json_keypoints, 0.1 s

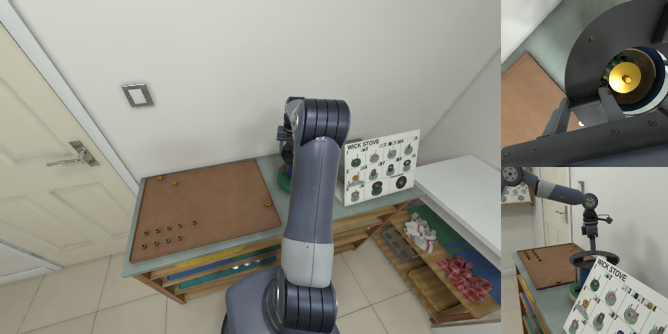R 593 -209 207, 6 -3 -100, -40 -92 1, 48. Base. Head -16 45. Camera 20 131 747, 68 -19 -71, -27 -96 0
{"arm": {"points": [585.3, -204.8, 327.0, 606.0, -177.8, 207.0, 579.2, -240.0, 207.5]}, "base": [0.0, 0.0, 0.000], "head": [-0.274, 0.790]}

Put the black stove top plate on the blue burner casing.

{"arm": {"points": [584.7, -203.1, 328.1, 602.3, -181.5, 207.8, 579.3, -234.6, 208.9]}, "base": [-0.1, -0.2, 0.000]}
